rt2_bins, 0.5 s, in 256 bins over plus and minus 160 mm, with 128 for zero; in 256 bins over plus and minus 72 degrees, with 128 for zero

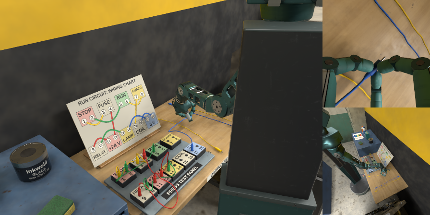R 490 314 41, 41 -29 -86, -16 -96 25, 10, tips 0 -14 136, 10 5 135, -12 7 136. Base. Camera -673 115 757, 84 26 -48, 28 -96 -4

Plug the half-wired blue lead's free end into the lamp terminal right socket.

0 128 128 162 128 128 128 255 128 128 128 129 128 128 128 128 128 128 128 128
